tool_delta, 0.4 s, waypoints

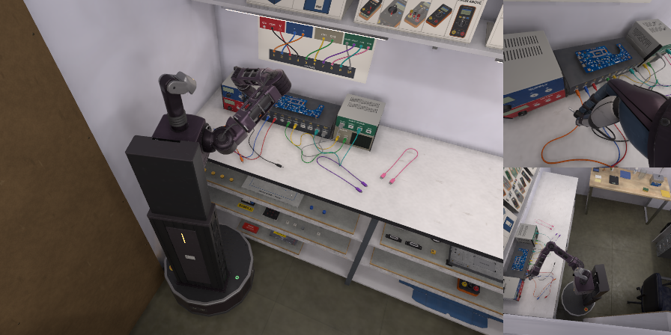R -65 1108 1416, -40 88 26, 91 35 21, 6, tips 12 26 106, 17 44 106, 4 44 107, -10 37 101, -23 40 92. Base. Camera 2125, -2 76 65, 100 3 0

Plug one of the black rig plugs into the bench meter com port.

R490530606527515559494t504535485i499482492m500489494r501498499 B500500500
